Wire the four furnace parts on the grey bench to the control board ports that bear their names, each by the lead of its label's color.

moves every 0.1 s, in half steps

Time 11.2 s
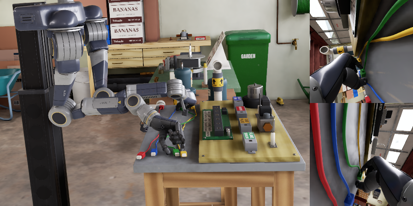C514 R509638618509560421599500511016t515525624i515569625m506544574r490540566l478539560e404612674 L525638760467560573409500458017t514475624i515431625m507457574r490460566l478461560e440613718

hold
hold
Rt501499500
Ri500501501
Rt501504500i500497500 Lt501496500i500504500
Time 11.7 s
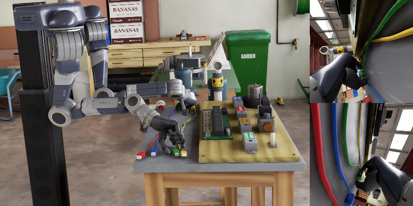C514 R509638618509560421599500511017t514525624i515569625m506544574r490540566l478539560e404612674 L525638760467560573409500458017t514476624i515431625m507457574r490460566l478461560e440613718

R498498499i500496500 Lt501495500i501505500
Rt500505500i500494500 L498498499i501505500
Rt500505500i500495500 Lt501495500i501505500
Rt500504500i500495500 Lt500496500i500505500
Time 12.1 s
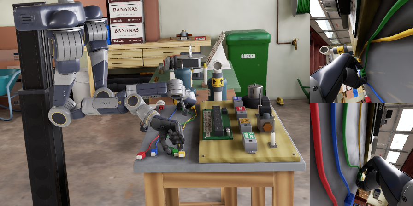C514 R509638618509560421599500512010t515530624i515565626m506544574r490540566l478539560e404612674 L525638760467560573409500458010t515471624i515435626m507457574r490460566l478461560e440613718

Rt501504500i501494500 L497498501t500496500i500505500
Rt501502499i501496499 Lt500499500i500502500
Rt501508498i501491497m500500498r500500498l501500498 Lt501493498i501508498m499500499r500500499l501500499
Rt501514496i502485495m500500497r500500497 Lt501486495i502514495m500500497r500500497l501500497
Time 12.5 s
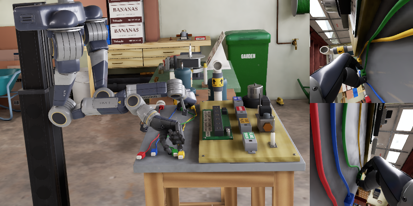C514 R509638618509560421599500511007t515531624i516562625m506544574r490540566l478539559e404612674 L525638760467560573409500458008t515470625i515438626m507457574r490460566l479461560e440613718

Rt501516495i502484495l501501497 Lt502481494i503518493
Rt501515496i502487496m500500497r500500497 Lt502482494m500500497r500500497
Rt501509498i501493498m500500497r500500497l501500498 Lt502481494i503518493m500500497r500500497l501500498e502504508
Rm500500497r500500497l500500498 Lm500500497l501500498e506510523
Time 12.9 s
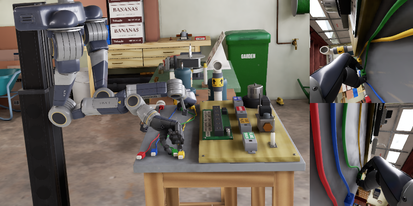C514 R509638618509560421599500511006t515531624i515561625m506544570r490540562l479540556e404612674 L525638760467560573409500458006t515469624i515439625m507456570r490460562l479461557e440613719

Rm500500497r500500497l500500498 L499498502m500500497r500500497l500500498e506512533
Rm500500497l500500498 Lm500500497r500500497l500500498e508512534
Rm500500497r500501497l500501498 Le509510533
Lm500500497r500499498l500499498e508508530
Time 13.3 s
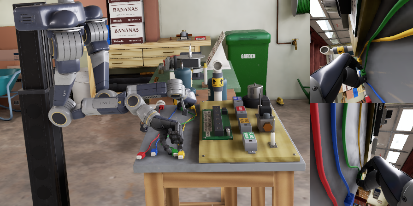C514 R509638618509560421599500511007t515531625i515562626m506544567r490540559l479540553e404612674 L525638761467560573409500459006t515469624i515439625m507456567r490460559l479460554e442616726

Rm500500497l500501498 Le508506527
Le508506527
Ri501492497m500501498r500501499e499504487 Lm500499498r500499498l500499498
Re494512467
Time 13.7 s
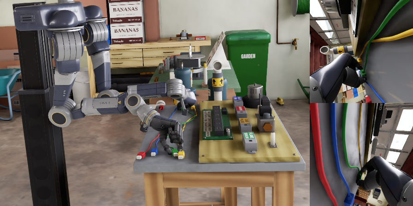C514 R509638618509560421599500512007t515531625i515562625m507544564r490541557l478541552e404613673 L525638761467560573409500458006t515469624i515439625m507456564r490459557l478459552e443617732

Re492516451 L498500499
Rr499501499l500501499e495516448 Lr499498499
Re497514452
Re498510457
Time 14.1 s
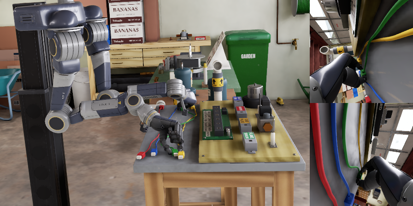C514 R509638618509560421599500512007t515531624i515562625m507545563r490542556l478542551e402616662 L525638760467560573409500458006t515469624i515439625m507455563r490458556l478459551e443617731

Re500508461
Re500506464
Re501506467
Re502504472
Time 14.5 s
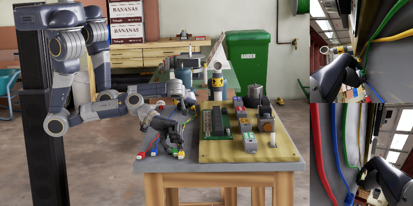C514 R509638618509560421599500512007t515531624i515562625m507545563r490542556l478542551e402617655 L525638760467560573409500458006t515469624i515439625m507455563r490457556l478459551e443617731

Re503504475
Re503504475
R499496502
R499492502e505502486 L498492499
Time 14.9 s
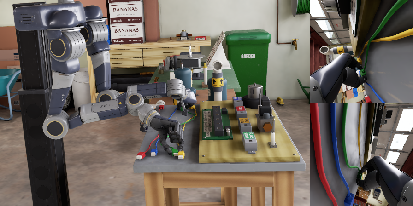C514 R509638618509560421599500512007t515531624i515562625m507545563r490542556l478542551e402618650 L525638760467560573409500458006t515469624i515439625m507455563r490457556l478459551e443617731

R498486499501502498500e506502487 L498486499
R498474499503504495500 L498474499497500498500
R501464498508510491500 L498464499493498493500
R503456499515516486500 L499456497486496488500
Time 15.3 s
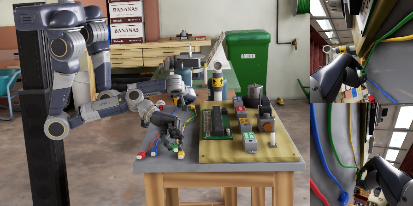C514 R509633618509562422600496508007t515531624i515562625m507545563r490542556l478542551e404618648 L525633760468563571409501458006t515469624i515439625m507455563r490457556l478459551e443617731

R504454498517520482500 L501450496483494486500
R507452497518522481500 L500448493481492485500
R508452496519522479500 L501448488481492482500
R511454495520524478500 L503450485479492481500
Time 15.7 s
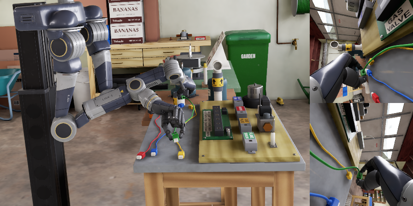C514 R511623617507572431598482491007t515531624i515562625m507545563r490542556l478542551e410619646 L526622758473576560412506453006t515469624i515439625m507455563r490457556l478459551e446615728

R512454493520524478500 L504450483479494481500
R516454494519522479500 L504452481480494484500
R516456494519522479500 L504456476480492484500
R519458494520524478500 L506458473481492482500
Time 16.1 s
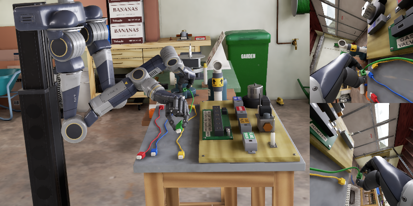C514 R514614616508580441590469470007t515531624i515562625m507545563r490542556l478542551e421620642 L527613753481587546416510447006t515469624i515439625m507455563r490457556l478459551e450613724

R522460493520524478500 L506462470481492482500
R525462493521522480500 L507464468479492481500
R526464491521522480500 L507466466478494483500
R528466490520524478500 L508470464480494484500
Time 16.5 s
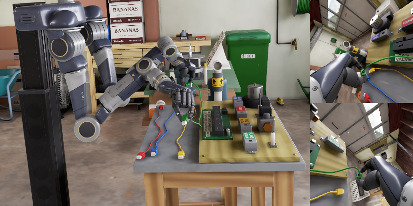C514 R520606615512587453578462450007t515531624i515562625m507545563r490542556l478542551e433618638 L530605745492595531420512441006t515469624i515439625m507455563r490457556l478459551e453610719

R530468492520524478500 L509474462481492482500e514490490
R531472490519522479500 L510476461479492481500e512494496
R534476489519522479500 L510478461478492483500e511494495
R537478489520524478500 L509482458478494483500e505494493
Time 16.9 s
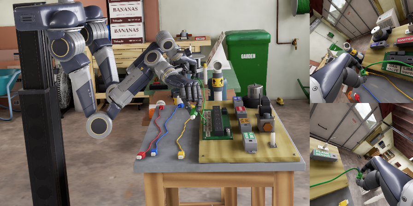C514 R528600613519591464561460431007t515531625i515562625m507545563r490542556l478542551e444615635 L533600736504599516426513434006t515469624i515439625m507455563r490457556l478459551e456608717

R537482489520524478500 L509484458479494481500e504498498
R537486489520522478500 L509486458479492481500e503500502
R538490490520522478500 L509488458480492484500e502500501
R540496488520522478500 L509490458480494484500
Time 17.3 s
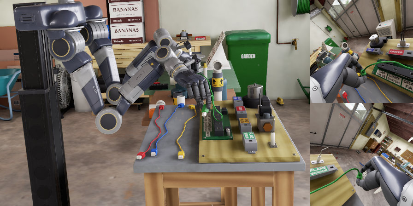C514 R537597611529592475541464416007t515531625i515562625m507545563r490542556l478542551e453611635 L536597726517599501431513429006t515469624i515439625m507455563r490457556l478459551e456607717

R540500488519522479500 L509492455479494481500e497502501
R538504490519524479500 L509494455479492481500e497506505
R537508489520524478500 L511496456478494483500e497504505
R536512490520522478500 L511498456478494483500e494504505
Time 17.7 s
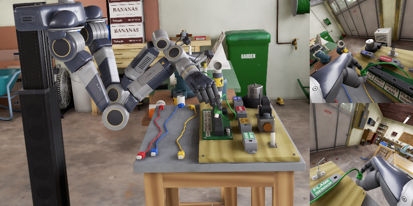C514 R547599608540590483520473406007t515531625i515562625m507545563r490542556l478542551e459608636 L539596715531594487436510423006t515469624i515439625m507455563r490457556l478459551e455608717

R534516492520522478500 L511500456479492481500e489506505
R532520493520524478500 L511502456481492482500e491506503
R530526492519524479500 L510502454481494482500e492506504
R529532493519522479500 L511502452480494484500e492504504
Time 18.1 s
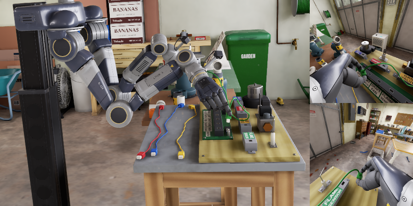C514 R555603607551585488499487401007t515531625i515562625m507545563r490542556l478542551e462606637 L542596704544586476442507419006t515469624i515439625m507455563r490457556l478459551e453609718

R528534495516520480500 L511504452481494485500e494502501
R524538497513516485500 L511504452486496488500e503500502
R518538498510510490500 L511504456491498492500e511498502
R513528499506506495500 L509502470
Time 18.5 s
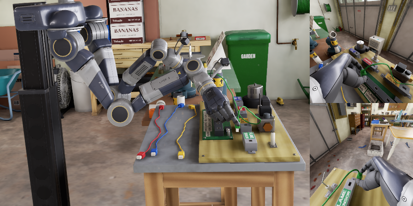C514 R561611606560580490486498401007t515531625i515562625m507545563r490542556l478542551e463606638 L546597693553579469445503416006t515469624i515439625m507455563r490457556l478459551e453609719

R507518500502502497500 L505502482497500498500
R502506501t502509497i501493498r500501500 L500500493498500499500
R497502501500500500500
hold
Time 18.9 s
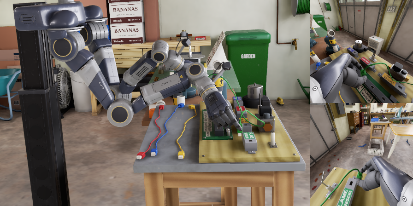C514 R562614605560579491485500401007t515532624i515562625m507545563r490543556l478542551e463606638 L547597691553578468446503416006t515469624i515439625m507455563r490457556l478459551e454609718

hold
L499498502
Ri501491498
R503498502t501511497i502489497
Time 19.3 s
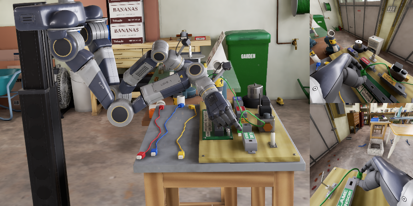C514 R562614605560579491485500401007t516532624i515562625m507545563r490543556l478542551e463606638 L547597691553578468445503416006t515469624i515439625m507455563r490457556l478459551e454609718

R511498505t501512497
R519500508m500500499
R526504508
R528508509498498499500
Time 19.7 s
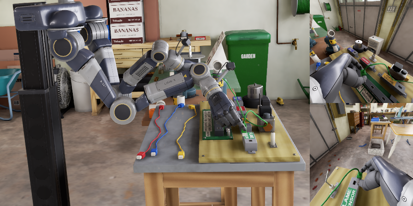C514 R567615606560579491485500401006t515532624i516562625m507545563r490543556l478542551e466604639 L547597691553578468445503416006t515469624i515439625m507455563r490457556l478459551e454609718

R526512508
R518512505
R509512504
R503508502
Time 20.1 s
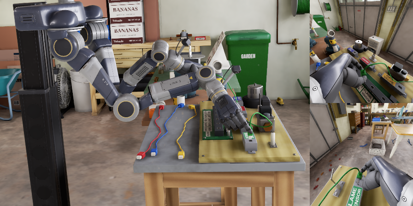C514 R571618607561579491486499401006t515532624i516562625m507545562r490543556l478542551e468602639 L547597691553578468445503416006t515469624i515439625m507455563r490457556l478459551e454609718

R501502503
hold
hold
R496498502503504499500
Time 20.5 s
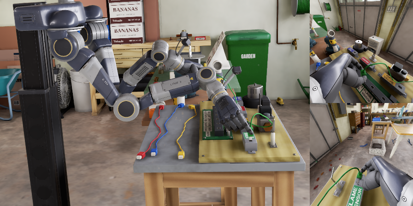C514 R571619608561579491486499401006t515532624i516562625m507545562r490543556l478542551e468602639 L547597691553578468445503416006t515469624i515439625m507455563r490457556l478459551e454609718

R496500502504506498500
R497502501503504499500
R497506501
R497508501
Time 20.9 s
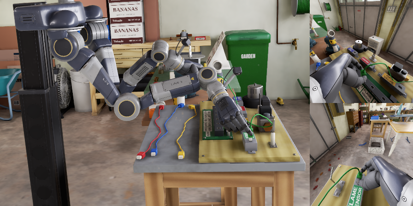C514 R571620608561579491483501401006t515532624i516562625m507545562r490543556l478542551e469601639 L547597691553578468445503416006t515469624i515439625m507455563r490457556l478459551e454609718

R497510501
R497508501
R497508501
Rt501514496i502486496
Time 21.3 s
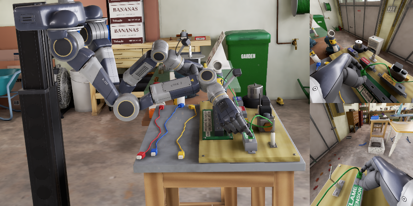C514 R571621607561579490483501401006t516532624i516562625m507545562r490543556l478542551e469602639 L546597691553578468445503416006t515469624i515439625m507455563r490457556l478459551e454609718

Rt500516494i502483494
Rt501519493i503481493
Rt501521492i503479492
Rt501525490i504476490
R497506501502492501500
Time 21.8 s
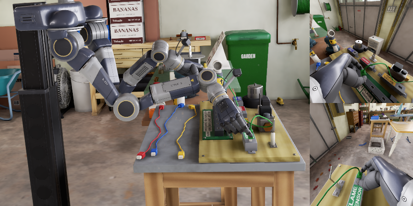C514 R571621607561579490483501401005t516533624i515562625m507545562r490543556l478542551e469602639 L547597691553578468445503416006t515469624i515439625m507455563r490457556l478459551e454609718

R497506501502486501500
R496506502500498500500
R498506503500512500500
R499506504499518502500
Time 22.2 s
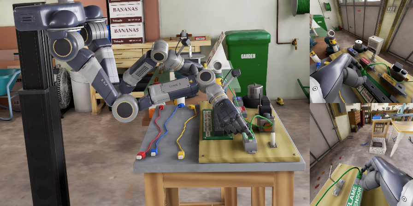C514 R571621607562578491484501401005t516533624i516562625m507545562r490543556l478542551e468602639 L546597691553578468445503416006t515469624i515439625m507455563r490457556l478459551e454609718

R498506503501518503500
R496506502502504501500
R497506501500490500500
R496506499500490500500
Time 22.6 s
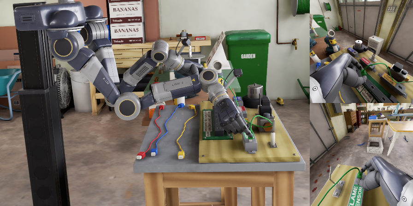C514 R571621608561578489481501402005t515534624i516562625m507545562r490543556l478542551e469601640 L547597691553578468445503416006t515469624i515439625m507455563r490457556l478459551e454609718

hold
hold
hold
R499508502498500503500t504530486i505469485
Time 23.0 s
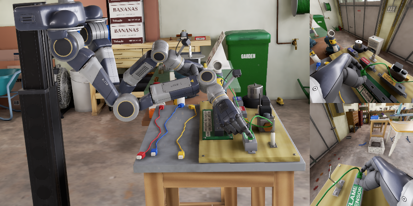C514 R571622608561578490483501402005t515533624i516562625m507545562r490543556l478542551e468602640 L547597691553578468445503416006t515469624i515439625m507455563r490457556l478459551e454609718

R499512502496500502500t505532485i506467484
R498516503494500501500t504532485
R496522502496500502500
R496526502498500503500
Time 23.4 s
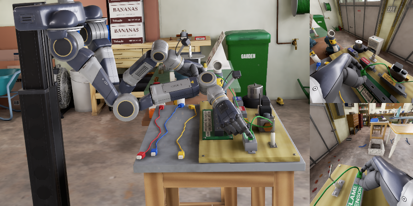C514 R571622608562578487483497402005t516534623i516562625m507545562r490543556l478542551e468602640 L546597691553578468445503416006t515469624i515439625m507455563r490457556l478459551e454609718

R496530502
hold
R497528501
hold
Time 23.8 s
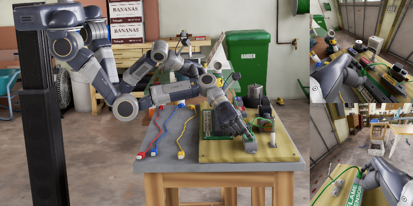C514 R571624608562578486483496402004t516534623i516562625m507545562r490543556l478542551e468602640 L546597691553578468445503416006t515469624i515439625m507455563r490457556l478459551e454609718

hold
R497524501501500503500
R497526501
hold
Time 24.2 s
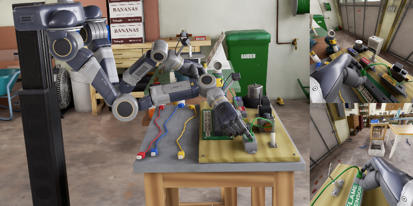C514 R571624608562577486483496402004t516534623i516562625m507545562r490543556l478542551e468602640 L546597691553578468445503416006t515469624i515439625m507455563r490457556l478459551e454609718

hold
R497516501
R497506501
R497500501
R497494501
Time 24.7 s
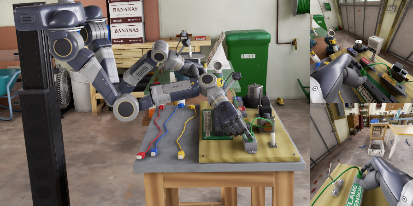C514 R572623608561578486483496402005t516534623i516562625m507545562r490543556l478542551e468602640 L547597691553578468445503416006t515469624i515439625m507455563r490457556l478459551e454609718

hold
Rt504529487i506469485
Rt503521492i504476491r500501499
Rt502514496i503484495m500500499
Rt501512497i502486496r500500499
R496498502t501505499i501495499m500500501r500499500
